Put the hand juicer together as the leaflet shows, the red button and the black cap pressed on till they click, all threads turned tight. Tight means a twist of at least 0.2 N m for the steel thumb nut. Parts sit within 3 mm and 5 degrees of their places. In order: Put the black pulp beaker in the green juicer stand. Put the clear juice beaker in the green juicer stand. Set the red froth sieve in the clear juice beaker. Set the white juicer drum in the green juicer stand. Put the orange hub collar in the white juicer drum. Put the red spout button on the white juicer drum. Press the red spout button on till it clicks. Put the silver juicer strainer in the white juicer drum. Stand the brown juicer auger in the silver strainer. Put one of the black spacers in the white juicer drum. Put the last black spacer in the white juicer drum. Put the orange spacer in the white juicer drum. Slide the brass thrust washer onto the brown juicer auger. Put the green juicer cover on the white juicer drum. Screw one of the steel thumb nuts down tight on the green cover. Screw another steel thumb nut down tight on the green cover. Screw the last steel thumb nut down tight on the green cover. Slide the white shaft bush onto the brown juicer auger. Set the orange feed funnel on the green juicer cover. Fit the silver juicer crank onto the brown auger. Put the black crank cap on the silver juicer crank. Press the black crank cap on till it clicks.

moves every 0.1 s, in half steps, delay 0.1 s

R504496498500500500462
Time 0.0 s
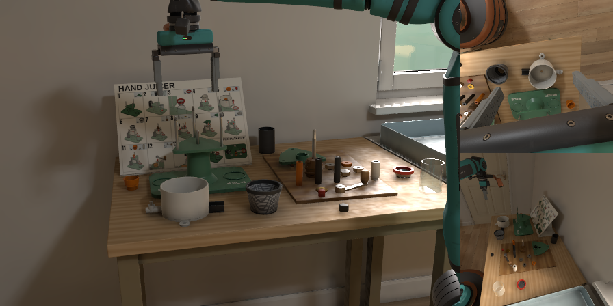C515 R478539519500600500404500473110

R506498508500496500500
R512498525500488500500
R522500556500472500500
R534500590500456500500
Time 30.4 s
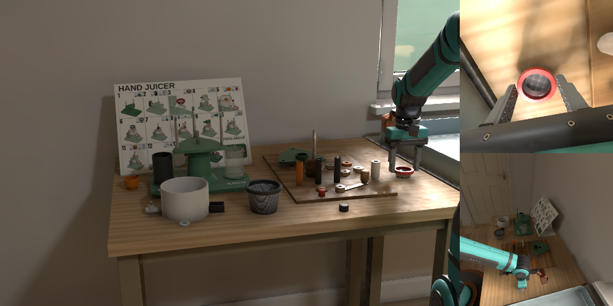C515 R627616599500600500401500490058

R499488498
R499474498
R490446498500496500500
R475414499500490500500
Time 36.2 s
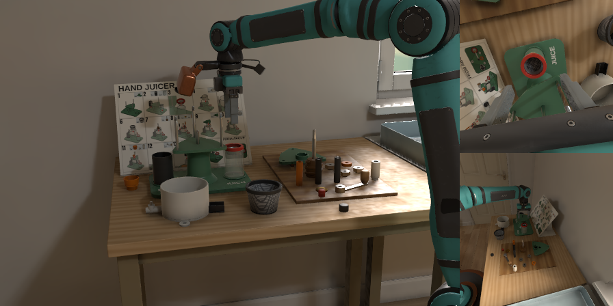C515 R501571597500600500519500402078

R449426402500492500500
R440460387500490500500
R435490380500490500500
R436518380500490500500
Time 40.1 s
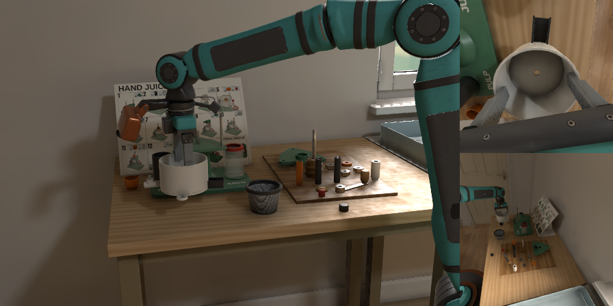C515 R471586545500600500530500405092

R507358543500574500500
R510362553500588500500
R510370559500600500500
R511378561500604500500
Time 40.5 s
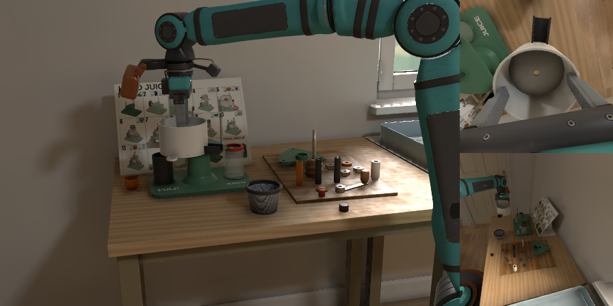C515 R472564551500600500494500400092

R509390562500606500500
R509402562500606500500
R509414562502608499500
R510426564502608499500
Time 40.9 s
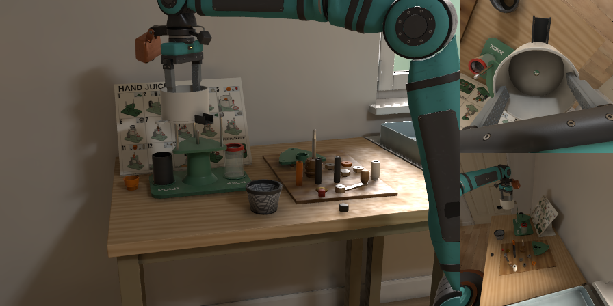C515 R473544562500600499435499424092

R509438562502608499500
R512450563502608499500
R511462561500608500500
R510474564500608500500
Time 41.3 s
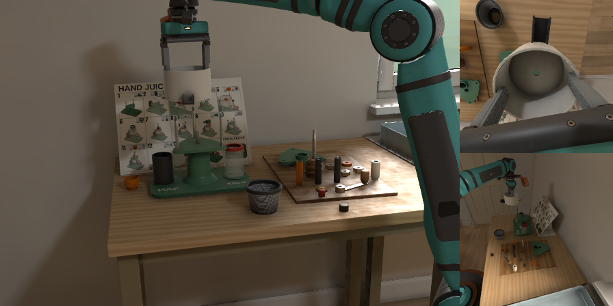C515 R474536571500600500405500468092

R510486564500608500500
R510498564502606499500
R510510564502606499500
R511520561500606500500
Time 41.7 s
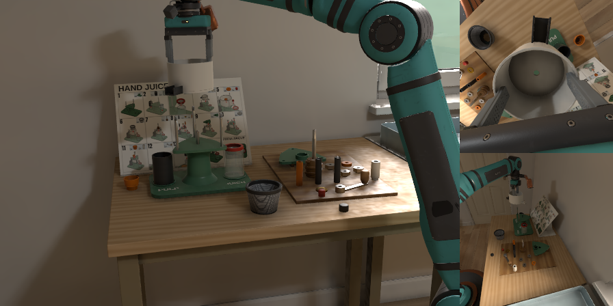C515 R475533582500600500404500527092

R511536561500606500500
R509550557500600500500
R507554543500576500500
R506550526500548500500
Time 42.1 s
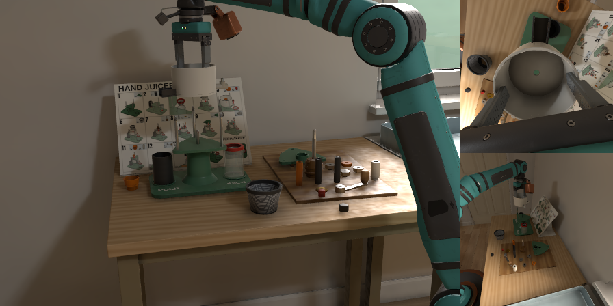C515 R476539591500600500434500575092

R503532512500524500500
R504516503
hold
hold
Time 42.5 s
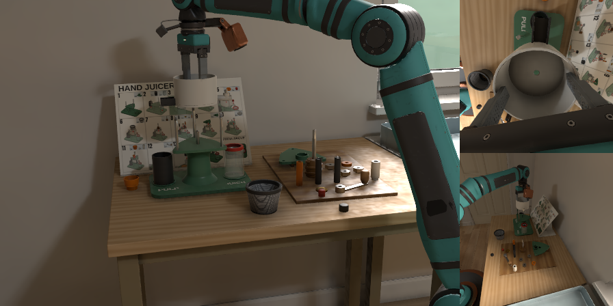C515 R477546595500600500452500588092

hold
R502510499500498500500
R501524497
R501530497
R503528496500498500500
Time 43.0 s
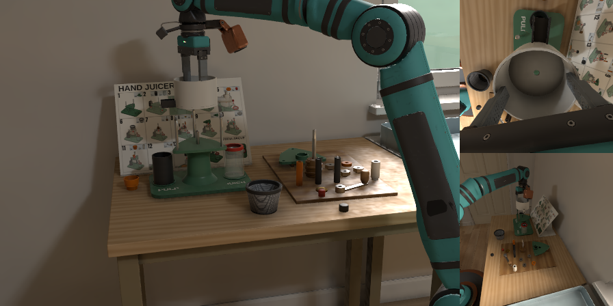C515 R477547595500600500452500588092

R504526498
R504534498
R502550499
R502564499
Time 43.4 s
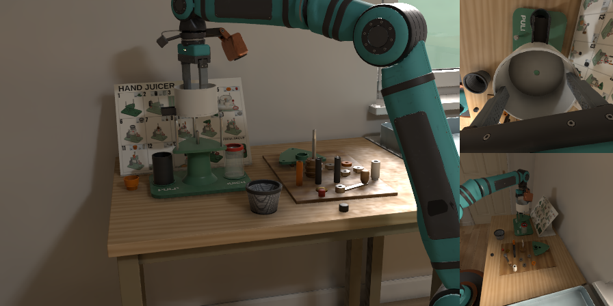C515 R477554595500600500451500587092

R504564498
R504552498
R504536498
R502530499
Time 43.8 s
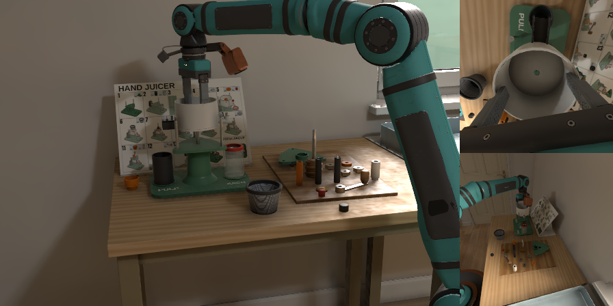C515 R477564595500600500451500587092

R502540499
R502554499
R504554498
R504538498
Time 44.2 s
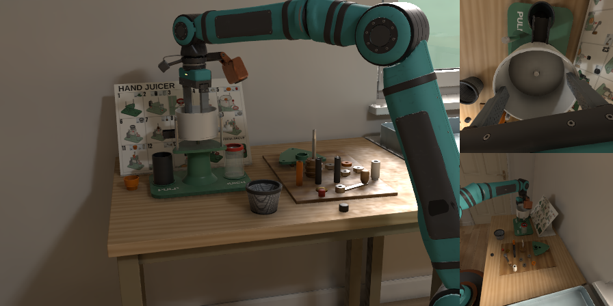C515 R477571595500600500451500587092

R504520498
hold
hold
hold
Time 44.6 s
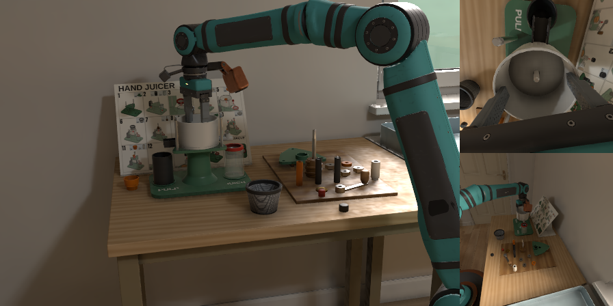C515 R477575595500600500451500587092

R502500499500500500490
hold
hold
hold
